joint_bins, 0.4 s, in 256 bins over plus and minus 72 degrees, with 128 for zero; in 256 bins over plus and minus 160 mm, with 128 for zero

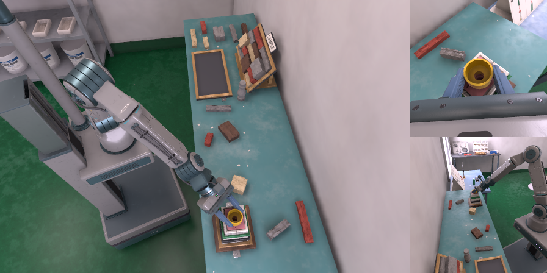R joints 83 24 25 117 43 -12 131, 344 -536 145, 36 -68 -65, -88 -47 0, 47. Torso joints 438. Base. Camera 192 -749 1019, 18 51 -84, 92 -39 -4

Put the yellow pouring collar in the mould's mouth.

129 128 129 128 127 127 129 158 128 128 128 128
